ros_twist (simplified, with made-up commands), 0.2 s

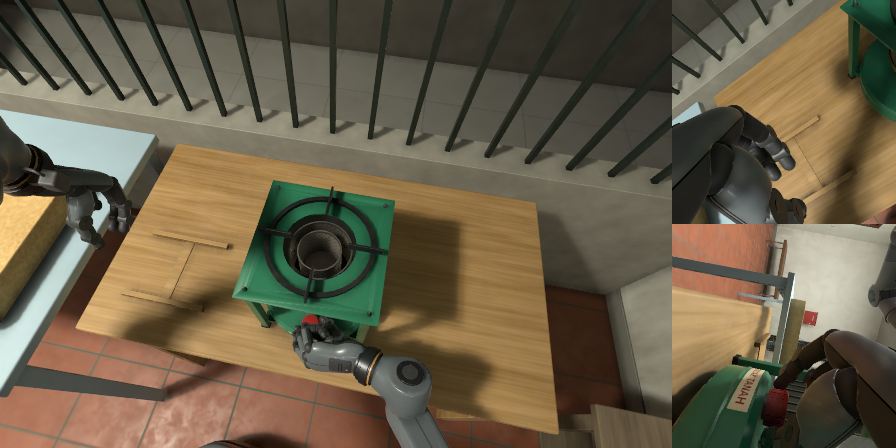R 535 -119 807, 69 56 -45, -55 81 17, 21, tips 16 20 124, 26 73 125, 6 44 70, -13 40 62. L 540 209 1029, -42 -10 -90, -90 -8 42, 29, tips 17 -24 124, 26 -69 125, 6 -69 125, -13 -40 66. Base. Camera 386 -204 1520, 47 12 -87, 27 -96 1

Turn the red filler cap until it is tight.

right_twist: {linear: {x: -0.002, y: -0.005, z: 0.002}, angular: {x: -0.02, y: 0.01, z: 0.30}}
right_gripper: {position: 0.014}
right_thumb: {thumb_x: 0.000, thumb_y: 0.027, thumb_z: 0.002}
right_index: {index_x: -0.005, index_y: -0.022, index_z: 0.000}
right_middle: {middle_x: 0.000, middle_y: -0.001, middle_z: 0.018}
right_ring: {ring_x: 0.000, ring_y: -0.001, ring_z: 0.019}
left_twist: {linear: {x: 0.000, y: 0.000, z: 0.000}, angular: {x: 0.00, y: 0.00, z: 0.00}}
left_gripper: {position: 0.029}
left_thumb: {thumb_x: 0.000, thumb_y: 0.000, thumb_z: 0.000}
left_index: {index_x: 0.000, index_y: 0.000, index_z: 0.000}
left_middle: {middle_x: 0.000, middle_y: 0.000, middle_z: 0.000}
left_ring: {ring_x: 0.000, ring_y: 0.000, ring_z: 0.000}
cmd_vel: {linear: {x: 0.000, y: 0.000}, angular: {z: 0.00}}
